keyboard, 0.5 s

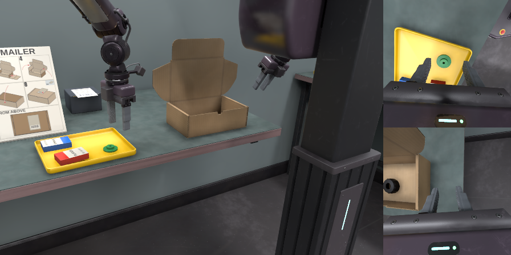R 278 313 1236, -39 89 24, 79 19 58, 34. L -201 360 912, 1 100 0, 71 0 -71, 63. Base. Camera 447, 2 37 93, 100 -4 0

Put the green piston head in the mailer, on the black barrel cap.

L> a21 f5 s16
